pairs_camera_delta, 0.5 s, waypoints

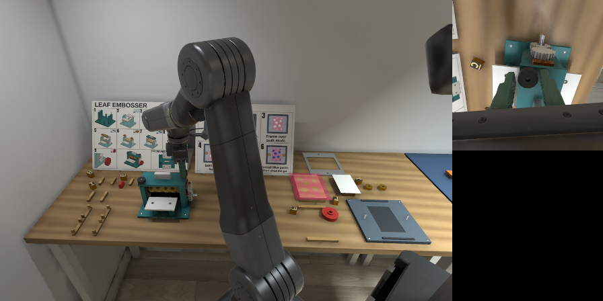R -152 72 883, 0 83 56, 17 55 -82, 34. Base. Camera 693, 0 -83 -56

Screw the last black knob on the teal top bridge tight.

position x=+1 y=+0 z=+0 rotation rx=-0.2 ry=-51.9 rz=-34.7 | base forward=+0 left=+0 turn_left=+0.0
